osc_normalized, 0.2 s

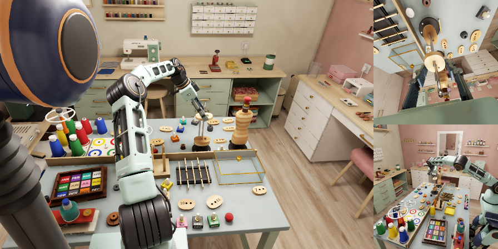R 657 -241 1095, 0 -55 -84, 100 0 0, 56. Base. Camera -282 -54 1683, 82 -9 -57, -9 -100 3

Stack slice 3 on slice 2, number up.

[-0.006, -0.003, -0.271, 0.000, 0.000, 0.000, 0.31, 0.000, 0.000, 0.000]
